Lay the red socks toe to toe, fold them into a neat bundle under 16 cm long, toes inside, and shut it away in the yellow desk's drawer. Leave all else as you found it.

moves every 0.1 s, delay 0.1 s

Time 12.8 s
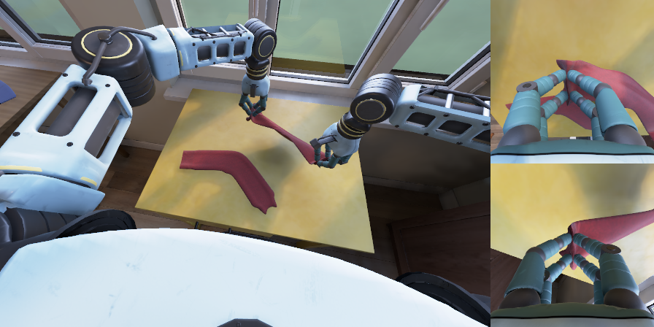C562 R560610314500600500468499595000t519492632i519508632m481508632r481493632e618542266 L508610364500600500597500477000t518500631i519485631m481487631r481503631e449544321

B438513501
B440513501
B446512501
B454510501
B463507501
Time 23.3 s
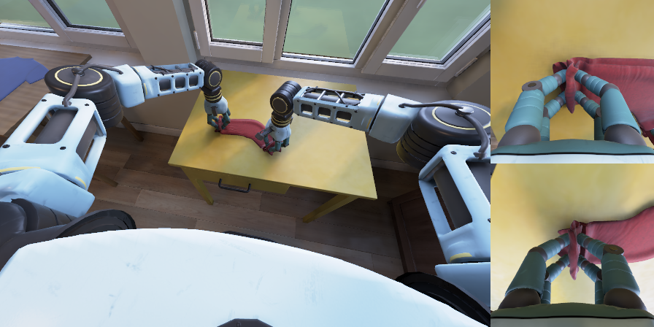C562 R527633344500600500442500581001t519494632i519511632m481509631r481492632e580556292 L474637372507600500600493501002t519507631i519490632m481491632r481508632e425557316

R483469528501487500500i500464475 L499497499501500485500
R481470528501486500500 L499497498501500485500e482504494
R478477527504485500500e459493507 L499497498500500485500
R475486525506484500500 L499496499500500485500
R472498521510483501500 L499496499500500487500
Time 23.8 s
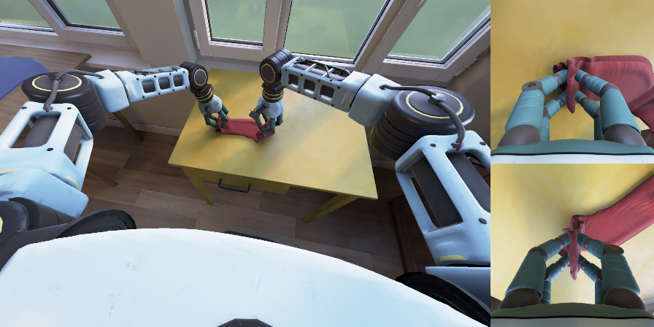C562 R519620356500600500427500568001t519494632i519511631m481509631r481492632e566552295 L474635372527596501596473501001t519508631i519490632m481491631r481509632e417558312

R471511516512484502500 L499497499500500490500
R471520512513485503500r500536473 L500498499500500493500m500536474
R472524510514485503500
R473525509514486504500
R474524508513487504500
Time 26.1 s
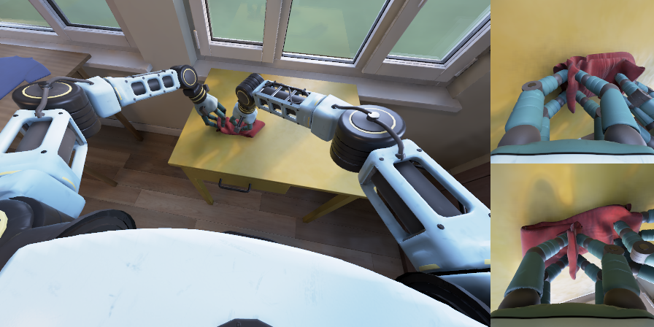C562 R497633368487595529408477531002t519492630i519510630m481510631r481491631e552561294 L474635372541591500591459501001t519508631i519490632m481491631r481509632e413560310

Rt499485501i500513501m500513501r500485500
Ri500508501m500509501r500490501
Rt500494500m500503500r500497500
Ri500500501
R502492497t500501500i500497499m500496499r500504499
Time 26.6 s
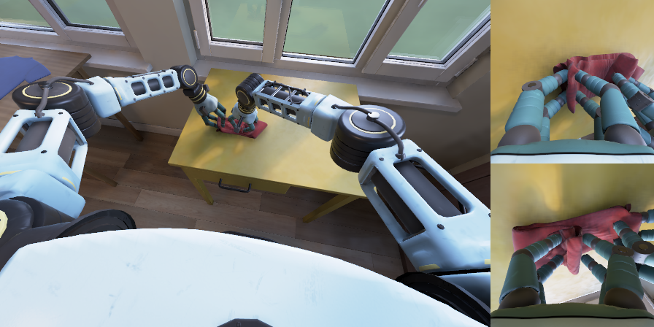C562 R497633368487595529408477531028t518477631i519522631m481522631r481478631e552561294 L474635372541591500591459501001t519508631i519490632m481491631r481509632e413560310

R503481494500501500500t500508498i500488496m500488496r500512496
R505470485499504501500t500514496i500480492m500480493r500520493e523477504
R508465474499509502500t500500501i500502501m500503501r500497501
R511472464498514503500
R512483457497519503500
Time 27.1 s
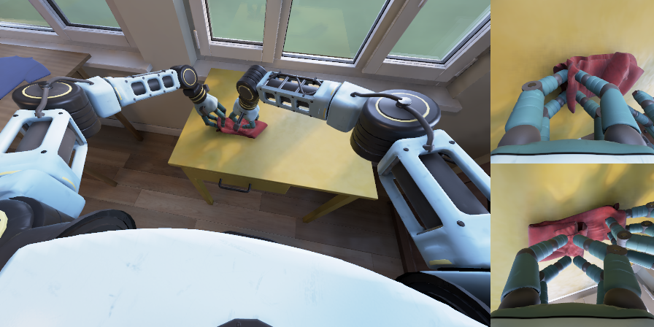C562 R499623363487595530410476537011t518484629i519511628m481512628r481488628e559555296 L474635372541591500591459501001t519508631i519490632m481491631r481509632e413560310

R513494454497521504500 L505496498500501502500
R512499453497522504500 L509493498500503505500
R512501452497522504500 L517487498501505509500
R512501452497523504500i500501500e521490495 L523481499501507513500
R510502452498523505500 L529476499501509516500
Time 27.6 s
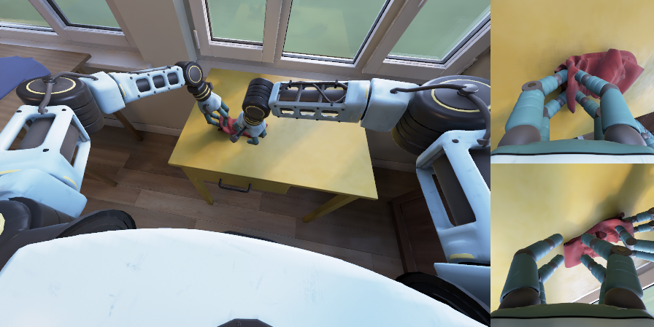C562 R503621344491595530427473563025t518479631i519520631m481521631r481479631e574548294 L478632372535594499594465498001t519508631i519490632m481491631r481509632e415558312

R507503453499522506500 L532473498502510518500
R501505454501522506500 L534472497503511519500
R495508456502521507500 L535474497503511520500
R489510457504521507500 L534481495504511520500
R484512458506520508500 L533489493504512520500
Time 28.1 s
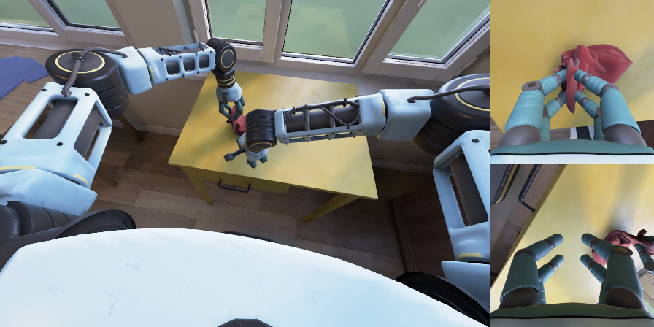C562 R504623325493594534454467582025t518479631i519521631m481521631r481479631e579546293 L491622371508600498598491482001t519507631i519490632m481491631r481509632e432551317

R482512459507520507500e480514505 L530500490505512519500
R481513459508520507500e474517505 L529509488506512519500
R481513459508521506500e467520505 L527516487507511519500
R480514459509520506500e464523504 L526519486507511518500r500465474
R481519463509520505500 L525519486507511517500
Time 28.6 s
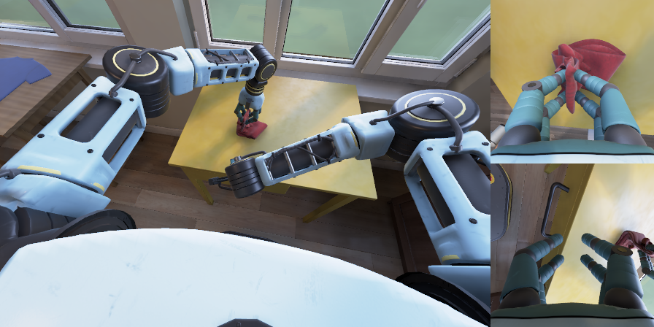C562 R496629308496589546483454587025t518479631i519521631m481521631r481479631e571554295 L503624367480598507592521466001t520507631i519489632m481491632r481508631e453550318

R482524469510520504500 L522516487507510515500
R485533478510519503500 L518513490506508512500
R488539487510517501500 L513510492505506509500
R492539495508513500500 L508506495
R495533500506509500500e485532487
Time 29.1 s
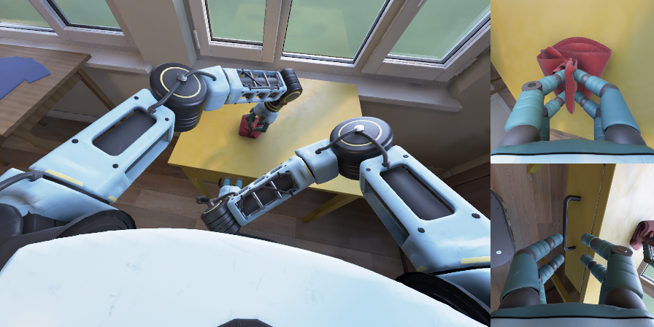C562 R490641298507581558509442581025t518479631i519521631m481521631r481479631e553567294 L510630364464591518581541458001t520507630i519489632m481490632r481508631e469555313

R498522501504505500500e495524490 L501501498501501501500
hold
hold
hold
hold
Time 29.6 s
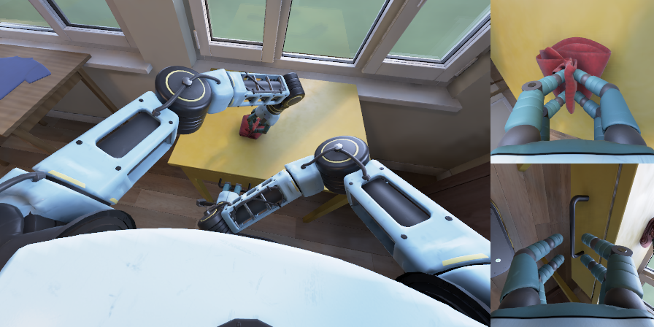C562 R489648299511578561514438577025t518479631i519521631m481521631r481479631e549576290 L511631363462591520580542458001t520507630i519489632m481490632r481508631e471556312

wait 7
L500499499t499484491i500531481m500530482r500473483
L500498499t499514505i500498502m500496502r500506503
L501497498t499544505i500457503m500456503r500546504
L501496498t499552502i500445499m500444499r500557500
L501495498t499546496i500447496m500445495r500554495
L502493498500500499500t500530493i500471494m500470494r500529494
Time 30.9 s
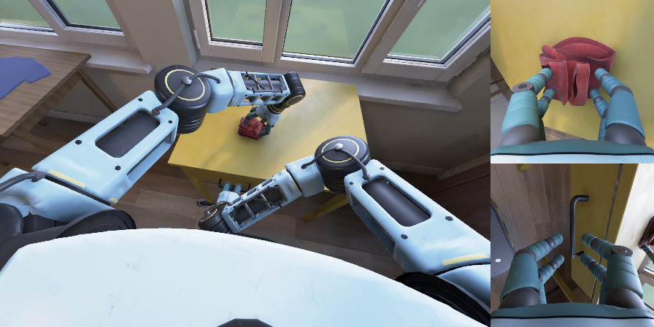C562 R489648299511579561514438577025t518479631i519521631m481521631r481479631e549576290 L511630363463591520580542458080t519549636i519452636m481452636r481548636e471555312

L503488497499500497500t500513496m500489496r500511496e496489502
L503483497497500494500t500503499i500497499m500498499
L499483499493500488500
L495487501490500482500
L491490503488500478500
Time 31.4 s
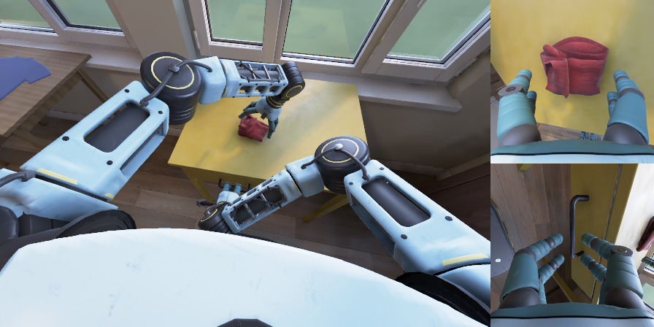C562 R489648299511579561514438577025t518479631i519521631m481521631r481479631e549576290 L512625363471594516583533456111t519567631i519434631m481434631r481566631e468551314

L490492504488500478500
L492494503490500481500
L494496502493500486500
L497497501496500491500
hold
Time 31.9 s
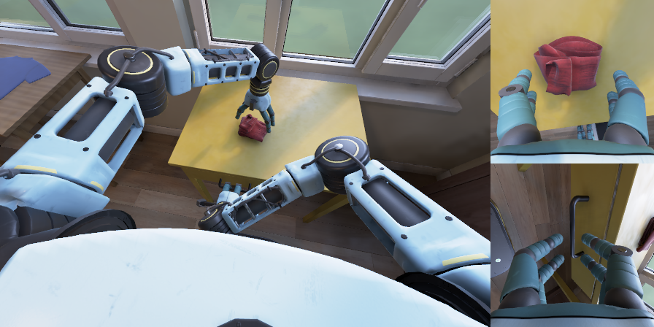C562 R489649299511579561514438577025t518479631i519521631m481521631r481479631e549576290 L510622364498600501588503453111t519567631i519434631m481433631r481566631e452550318

hold
hold
L500506499
L500512499
L502516497
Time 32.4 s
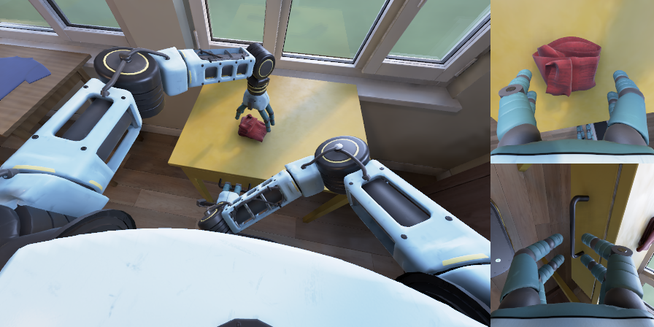C562 R489649299511579561514438577025t518479631i519521631m481521631r481479631e549576290 L509623364500600500588500453111t519567631i519434631m481433631r481566631e450551318

L506516495
L516511490
L525506486e521502497
L531502483
L533501482
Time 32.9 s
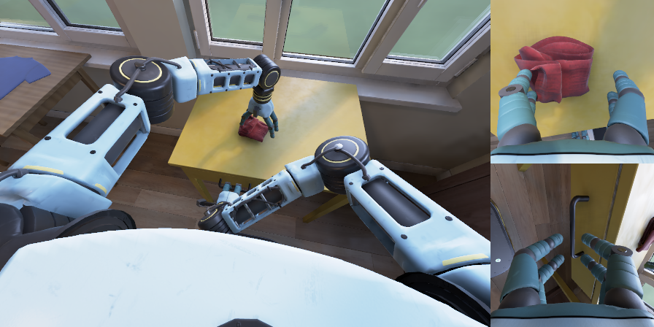C562 R489648299511579561514438577025t518479631i519521631m481521631r481479631e549576290 L515629361500600500588500453111t519567631i519434631m481433631r481566631e454554317

L533502482
L532501482
L527493485
L519482489500501500500
L505470497500507500500
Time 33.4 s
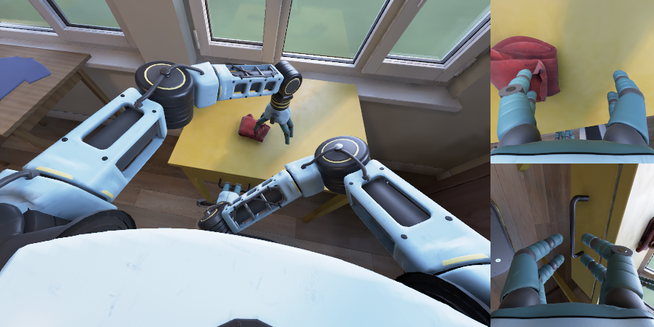C562 R489648299511579561514438577025t518479631i519521631m481521631r481479631e549576290 L528628354500600500588500453111t519567631i519434631m481433631r481566631e464555315

L493465503500515500500
L485472508500525500500
L482484509500532500500e486490505
L482493510500536500500
L481497510500537500500
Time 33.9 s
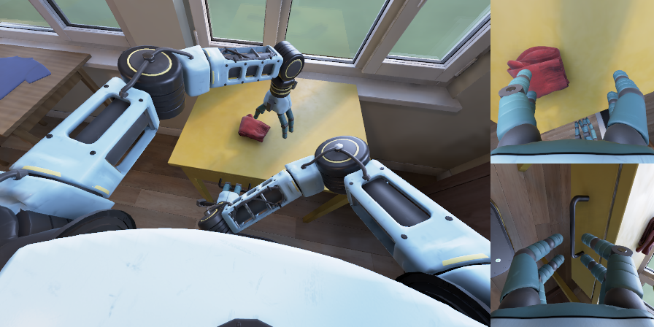C562 R489648299511579561514438577025t518479631i519521631m481521631r481479631e549576290 L525617356500600501570500429111t519567631i519434631m481433631r481566631e461549316

L482497510500538500500
L482498511500538501500
L482498511500538501500
L482498510500538501500
L482498510500538500500e490499502
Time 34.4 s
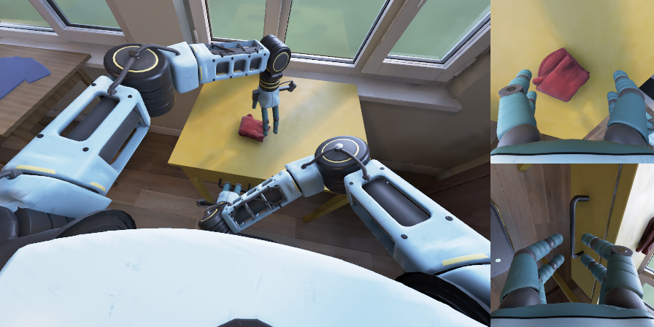C562 R489648299511579561514438577025t518479631i519521631m481521631r481479631e549576290 L516616362500600500516500401111t519567631i519434631m481433631r481566631e454549317

L482498510500538500500
L482497510500537500500
L483497509500535501500
L486498507500529501500
L490499505500522501500
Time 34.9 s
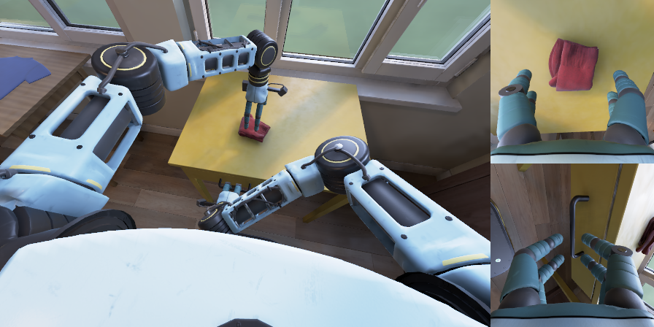C562 R489649299511579561514438577025t518479631i519521631m481521631r481479631e549576290 L509616366500600500464500407111t519567631i519434631m481433631r481566631e450549318

L494499503500513500500
hold
hold
hold
hold
R501507505e505508497 L501509498
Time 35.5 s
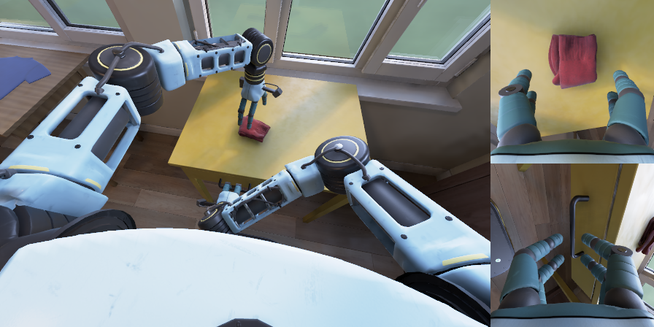C562 R489649299511579561514438577025t518479631i519521631m481521631r481479631e549576290 L507616367500600500454500411111t519567631i519434631m481433631r481566631e449550318

R502514510500501500500e509514495 L500520498
R503519514e508515494 L500531499
R503520515e506512495 L500535499
R503518515e506512494 L501535499
R502516512e507514493 L500532498
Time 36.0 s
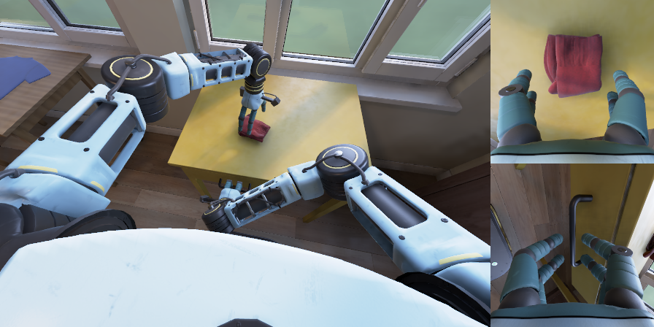C562 R490655304512579561514438577025t518479631i519521631m481521631r481479631e551580288 L507626367500600500454500411111t519567631i519434631m481433631r481566631e451554318

R502511508e507511494 L500528499
L500524499
L500515499
hold
hold
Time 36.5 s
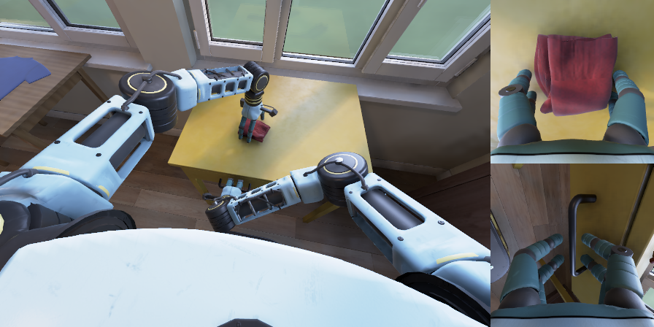C562 R491659306511579561514438577025t518479631i519521631m481521631r481479631e553584286 L507637367500600500454500411111t519567631i519434631m481433631r481566631e454560317

hold
R500499499
hold
Re506510495
R499499499e514527483
Re519541470
Re519547459
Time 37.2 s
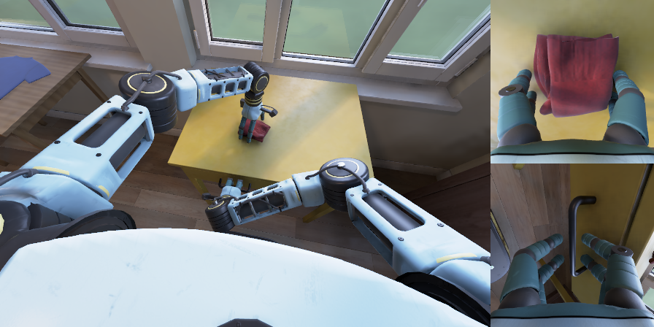C562 R490658306511579560514439578025t518479631i519521631m481521631r481479631e554587284 L507637367500600500454500411111t519567631i519434631m481433631r481566631e454560317

Re515547453
R502500500501500500500e509544448
Re503540444
Re497534441
Re490529439
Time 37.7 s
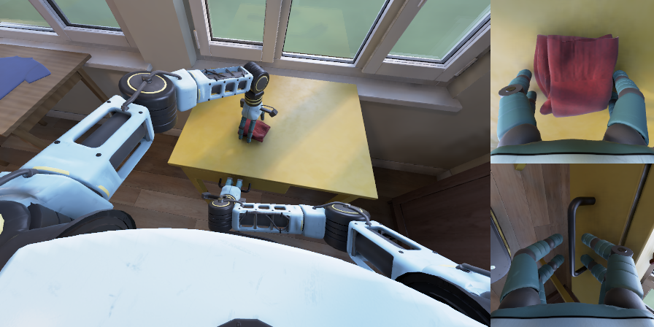C562 R490658307511579560515439578026t518479631i519521631m481521631r481479631e559606265 L507637367500600500454500411111t519567631i519434631m481433631r481566631e453560317

Re484523437
Re478518436
R502501499t500505500i500495500m500495500r500505500e476511442 Lt500491500i500508500m500509500r500491500
R502502500e482505461 Lt500487500i500512500m500513500r500487500
R502503501t500505500i500495500m500495500r500505500 Lm500512500r500488500
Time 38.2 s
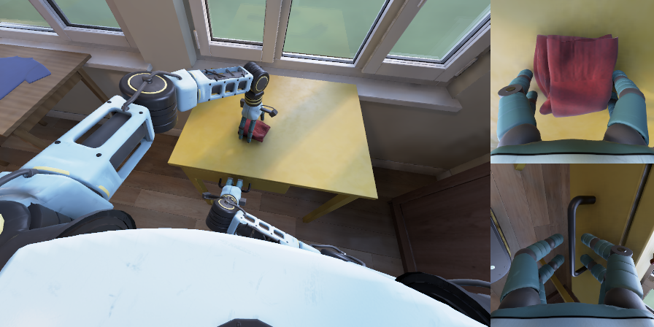C562 R490658307511579560515439578022t518481631i519519631m481519631r481481631e552616239 L507637367500600500454500411108t519562632i519437632m481437631r481562631e454560317

R500503502t500505500i500495500m500495500r500505500 Lt500489500i500510500m500511500r500489500
R500503502t500505500i500495500m500495500r500505500 Lt500489500i500510499m500511500r500488500
R500502501t500505500i500495500m500495500r500505500 Lt500488500i500510500m500512500r500488500
R501501501t500505500i500495500m500495500r500505500 Lt500489500i500510500m500511500r500488500
Rt500505500i500495500m500495500r500505500 Lt500489500i500511500m500511500r500488500
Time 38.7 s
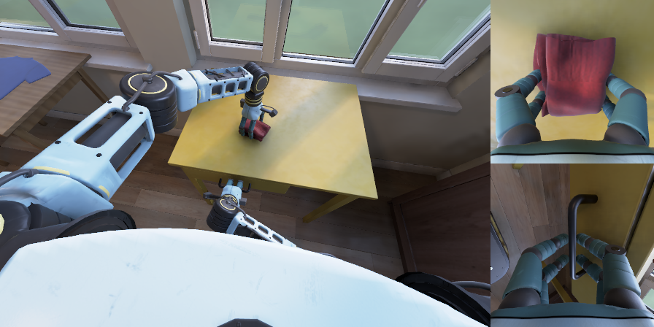C562 R491660308511579561514438577007t518489631i519512631m481512631r481488631e550617235 L507637367500600500454500411074t519544631i519453631m481454631r481545631e454560317

R500500497t500505500i500495500m500495500r500505500 Lt500488500i500511500m500512500r500488500
R498500490t500505500i500495500m500495500r500505500 Lt500488500i500511500m500512500r500488500
R497500481i500495500m500495500r500505500 Lt500488500i500511500m500512500r500488500
R495500470t500504497i500492496m500492496r500506497 Lt500488500i500512500m500512500r500488500
R493500460t500511493i500477487m500477487r500516490 L500496498t500494500i500512500m500512500r500489500
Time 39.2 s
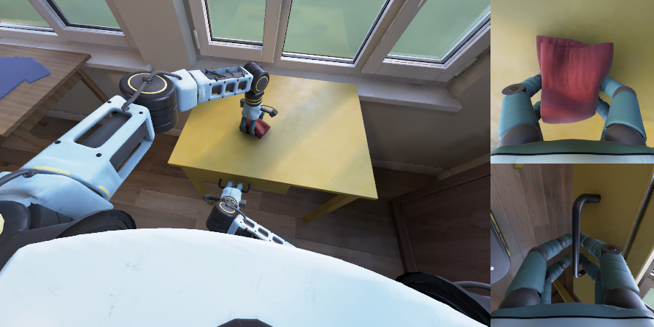C562 R490660304511579561514438577002t518496631i519514634m481515634r481495631e550617232 L507637367500600500454500411040t519525632i519468632m481470632r481528631e453560316

R491500453t500517488i500463476m500463476r500526481 L500487497t500495500i500512500m500506500r500494500
R491499450t500519488i500460472m500460472r500528479 L500477497i500506500m500506500r500495500
R491498449t500518488i500464475m500464475 L499466496t500497499i500503499m500504499r500496499e493481504
R491497449r500526480 L498460491t500488496i500516494m500518494r500482494
R491497450i500466475e501499480 L496460480500498500500t500483494i500524490m500526490r500475490
